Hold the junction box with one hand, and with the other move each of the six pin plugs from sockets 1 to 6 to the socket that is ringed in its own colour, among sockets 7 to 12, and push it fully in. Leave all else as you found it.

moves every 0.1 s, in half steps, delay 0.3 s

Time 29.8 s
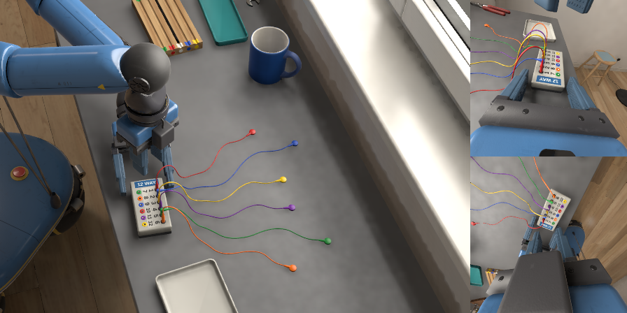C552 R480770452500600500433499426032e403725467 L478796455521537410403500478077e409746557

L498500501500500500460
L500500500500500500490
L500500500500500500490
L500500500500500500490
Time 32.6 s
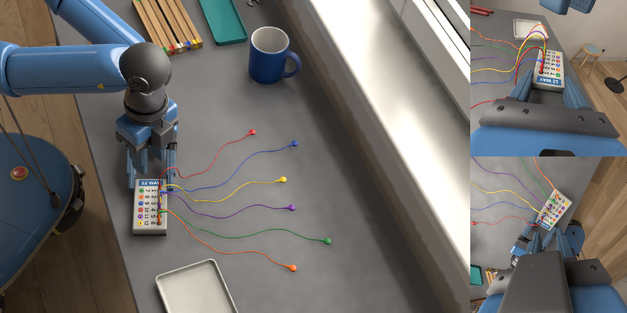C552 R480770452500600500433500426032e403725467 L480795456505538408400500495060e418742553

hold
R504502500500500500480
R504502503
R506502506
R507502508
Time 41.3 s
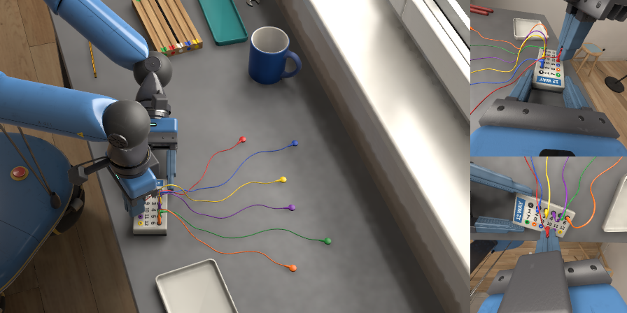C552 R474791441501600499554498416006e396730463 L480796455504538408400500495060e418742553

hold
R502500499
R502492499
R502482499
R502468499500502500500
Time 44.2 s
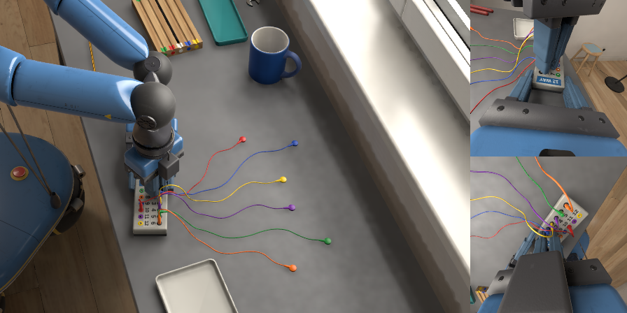C552 R483791452500600500433500426006e405723466 L480796455505538408400500495060e418742553

hold
hold
R502500499
R502496499
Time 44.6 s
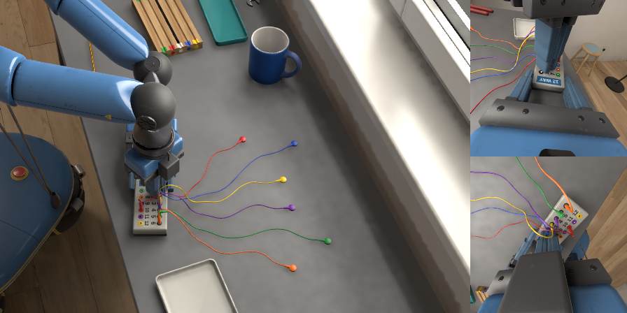C552 R483791452500600500433500426005e405723466 L480796455505538408400500495060e418742553

R504490498
R504486498
R502486499
R502488499
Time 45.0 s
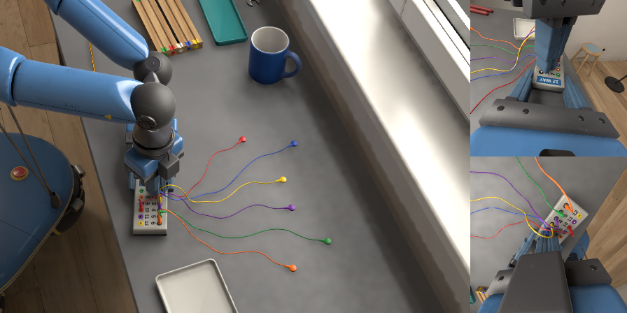C552 R483791452500600500433500426005e404724466 L480796455505538408400500495060e418742553

R502492499
R502494499
hold
R502500499
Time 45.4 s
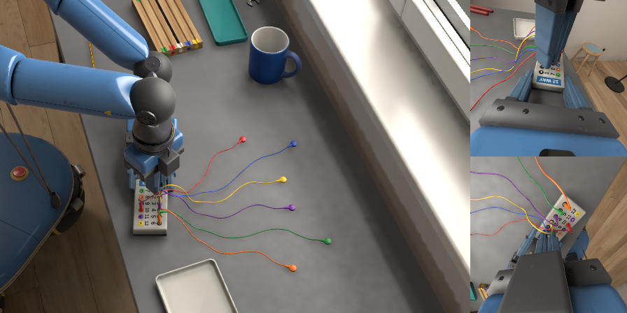C552 R483788452500600500433500426005e404724466 L480796455505538408400500495060e418742553

hold
hold
hold
hold
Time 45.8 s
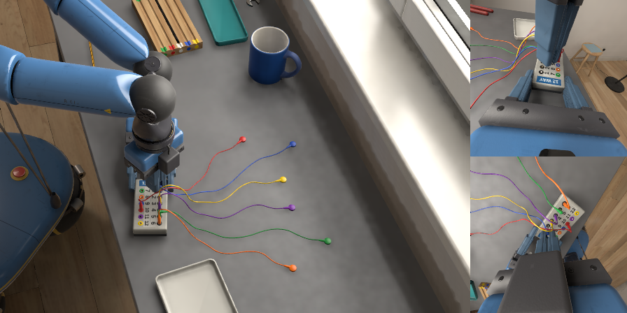C552 R483787452500600500433500426005e404724467 L480796455505538408400500495060e418742553

hold
R502492499
R501482497
R498474496500502500500
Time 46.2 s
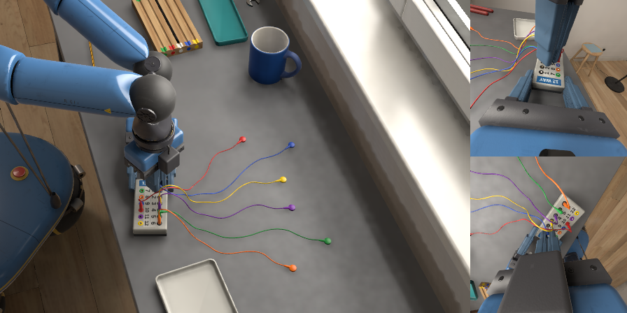C552 R483787452500600500433500426005e404724467 L480796455505538408400500495060e418742553

R495470496500506500500
R486476492501510502500
R477486487501516502500
R473498485500518500500
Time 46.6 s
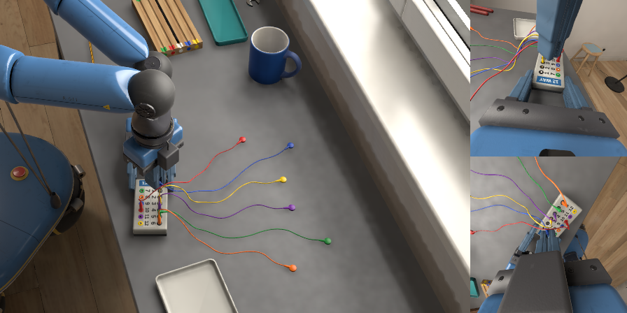C552 R482783452501600500432500426005e404724467 L480796455505539408400500495060e418742553

R474506487500516500500
R484518491501512502500
R493526495501506502500
R498530496
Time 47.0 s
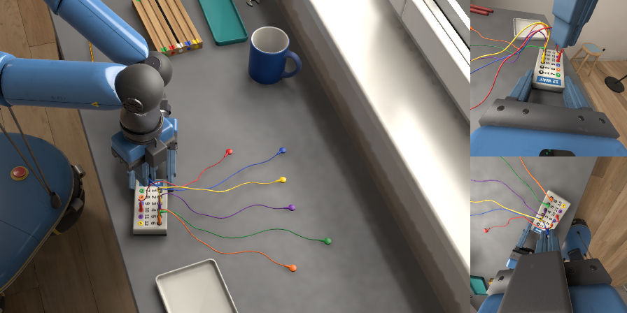C552 R477779449501600500424501435005e398729466 L480796455505539408400500495060e418742553

R501530497
R502524499
R502518499
R502510499
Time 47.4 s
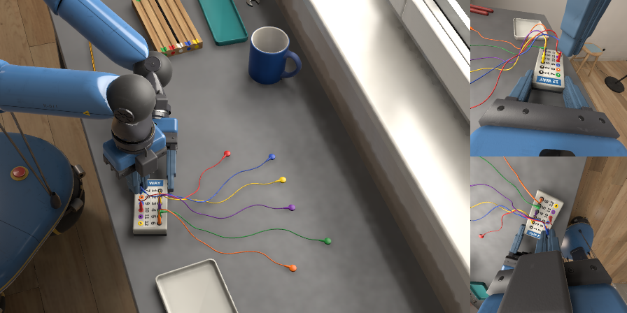C552 R475784449500600500421500439005e397730466 L480796455505539408400500495060e418742553

hold
hold
R502502499500502500500
hold
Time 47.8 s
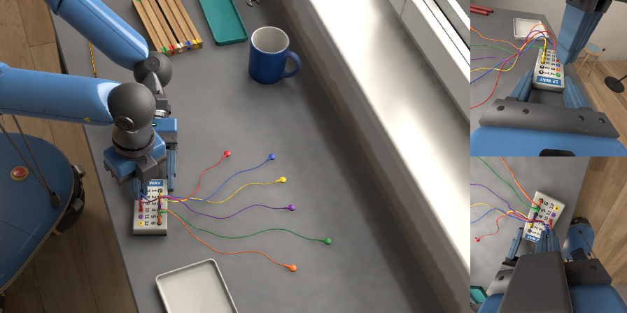C552 R475787448500600500421500439005e397730466 L480796455505539408400500495060e418742553

R503506501
R503510501
R502512499 L498518501507500501500
R502512499
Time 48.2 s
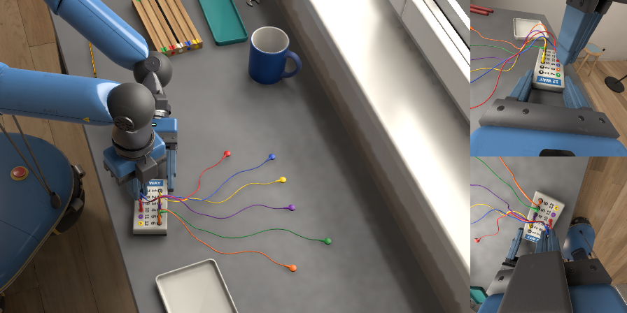C552 R475787449500600500421500439005e397730466 L480796455505539408400500495060e418742553

R502514499
R500516500
R500518500
R500520500
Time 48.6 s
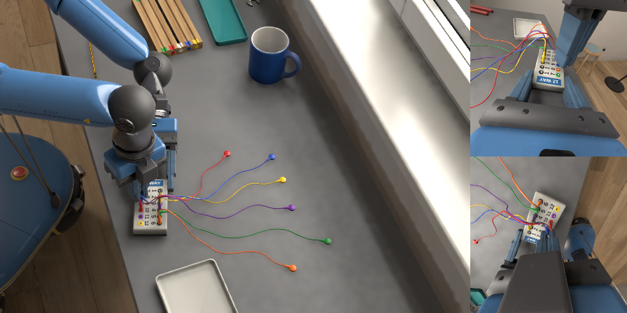C552 R475789449500600500421500439005e397730466 L480796455505539408400500495060e418742553

R500520500
L498520501
hold
hold
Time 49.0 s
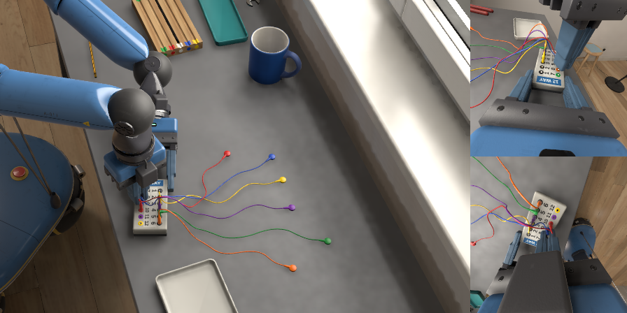C552 R475791449501600500421500439005e397730466 L480796455505539408400500495060e418742553

R500508500
R500504500501500502510
R500502500501500502505
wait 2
L498518501
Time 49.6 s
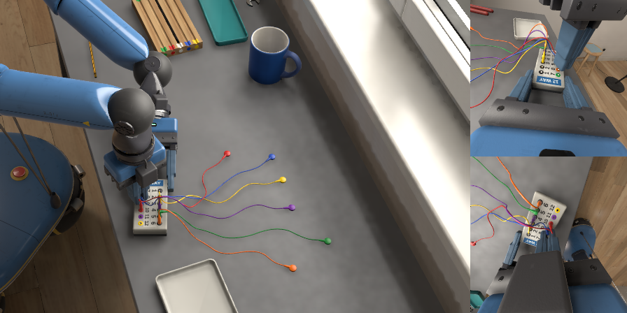C552 R475791449501600499421500439005e397730466 L480796455505539408400500495060e418742553

hold
R504500498
R504492498
R502482499
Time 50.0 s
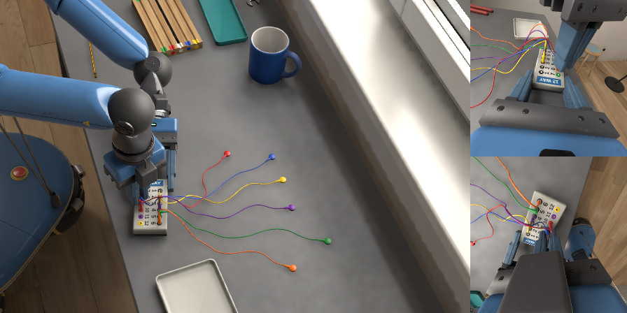C552 R474791449500600500421500439009e397731466 L480796455505539408400500495060e418742553

R502468499
R503460496500500500505
R509460488500506500500
R516466480501512502500
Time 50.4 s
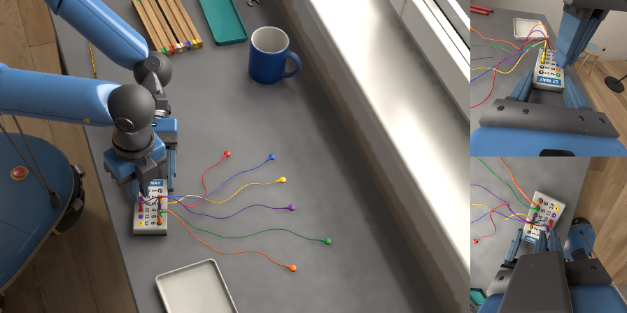C552 R475788449500600500421500439009e397730466 L480796455505539408400500495060e418742553

R523478471501518502500
R528492464500524500505
R531500460500526500497
R531502460500526500500
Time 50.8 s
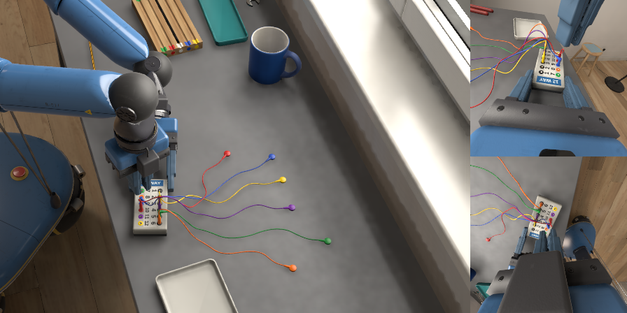C552 R478779445500600500416500446014e400727464 L480796455505539408400500495060e418742553

R529504466500524500500
R523510471500520500500
R515524481500512500500
R509536491500506500500
